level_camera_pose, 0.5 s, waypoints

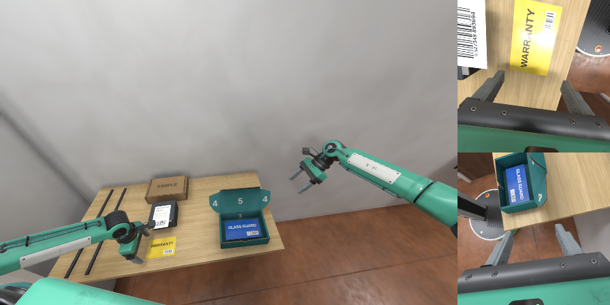R 301 555 456, -56 82 -13, -9 9 99, 72. L -366 740 266, 9 100 1, 13 0 -99, 96. Base. Head 10 39. Camera 796, 0 63 77, 100 0 0
R575639364444582487491509599072 L409685316509600501513500401096 B500500500 E500500

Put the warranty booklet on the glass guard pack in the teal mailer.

L410697319509600502513500401096
